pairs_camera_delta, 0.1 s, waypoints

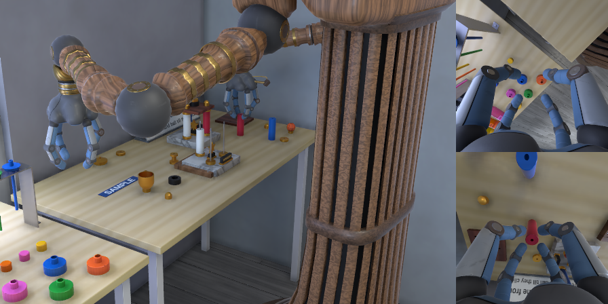R 54 -162 2498, -2 93 37, -93 12 -36, 41, tips 0 -31 178, 30 0 179, 0 30 179, -30 0 179. L -401 15 1575, -2 93 37, 63 -27 72, 69, tips 0 45 179, 44 0 179, 0 -44 179, -44 0 179. Base. Camera 874, 2 -93 -37

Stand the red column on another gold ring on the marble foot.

R: position x=+0 y=+12 z=+4 rotation rx=+0.2 ry=+0.0 rz=+0.1 thumb thumb_x=+0 thumb_y=+0 thumb_z=+0 index index_x=+0 index_y=+0 index_z=+0 middle middle_x=+0 middle_y=+0 middle_z=+0 ring ring_x=+0 ring_y=+0 ring_z=+0 | L: position x=+1 y=+0 z=+0 rotation rx=+0.5 ry=-0.2 rz=+0.5 grip=+1 thumb thumb_x=+0 thumb_y=+1 thumb_z=+0 index index_x=+1 index_y=+0 index_z=+0 middle middle_x=+0 middle_y=-1 middle_z=+0 ring ring_x=+0 ring_y=+0 ring_z=+0 | base forward=-1 left=-1 turn_left=+0.0
